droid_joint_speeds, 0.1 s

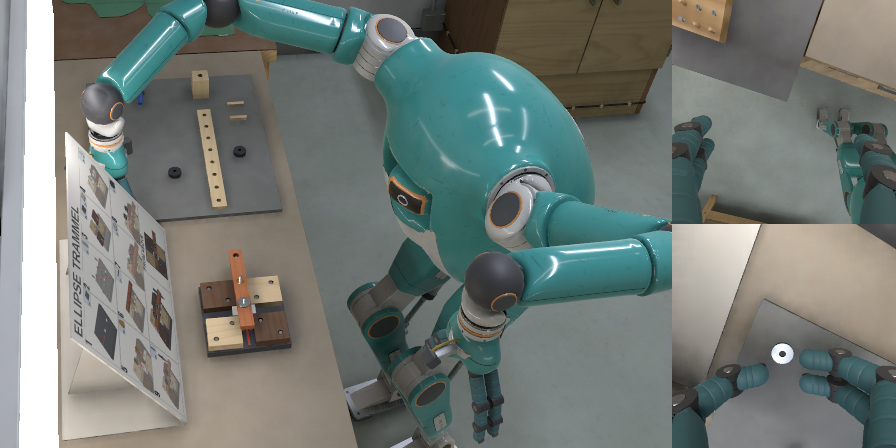R joints 122 62 -102 71 111 -75 107, 625 -261 27, 0 2 -100, 24 -97 -2, 24, tips 0 -21 130, 12 20 131, -12 20 131. L joints 67 133 -30 107 -53 94 -78, 353 463 238, 0 0 -100, 0 -100 0, 126, tips 0 75 145, 12 -74 147, -12 -74 147. Torso joints 377. Base. Camera 929 986 1339, -37 -57 -73, -89 46 9

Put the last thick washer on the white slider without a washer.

[-0.11, -0.05, 0.01, 0.00, -0.05, 0.10, 0.03, 0.80, 0.000, 0.000, 0.000, 0.000, 0.000, 0.000, 0.000, 0.000, 0.000, -0.01, -0.01, 0.01, 0.00, 0.00, 0.00, 0.00, 0.00, 0.000, 0.000, 0.000, 0.000, 0.000, 0.000, 0.000, 0.000, 0.000, 0.000, 0.000, 0.000, 0.00]
